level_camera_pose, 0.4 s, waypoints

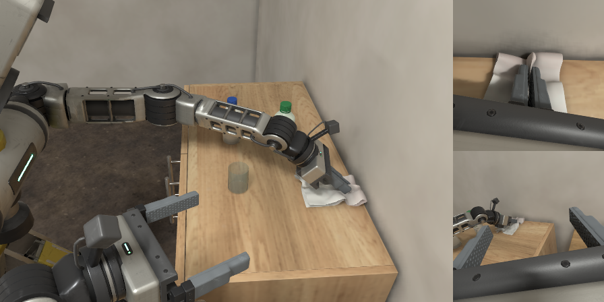R -17 360 318, 85 7 53, 53 -1 -85, 110. L 275 592 655, 76 64 -11, -14 -1 -99, 5. Camera 610, 0 60 80, 100 0 0
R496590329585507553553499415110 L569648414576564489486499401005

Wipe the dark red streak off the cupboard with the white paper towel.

R496590330585507553553499415110 L570649405577562485481500402005
